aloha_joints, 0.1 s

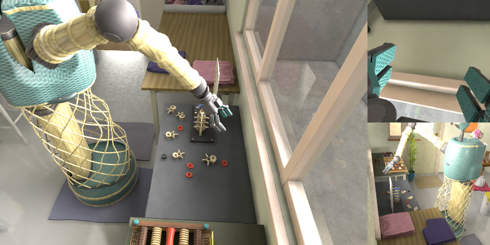R joints 130 39 12 108 51 42 -59, 804 -487 352, 54 -37 -76, 57 82 0, 97. Torso joints 813. Base. Camera 462 -1223 1171, 13 68 -72, 98 -19 0
[2.272, 0.687, 0.201, 1.880, 0.885, 0.725, -1.038, 0.87, 0.813, 0.000, 0.000, 0.000]

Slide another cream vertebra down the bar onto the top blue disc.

[2.218, 0.664, 0.226, 1.846, 0.963, 0.813, -0.948, 0.87, 0.814, 0.000, 0.000, 0.001]
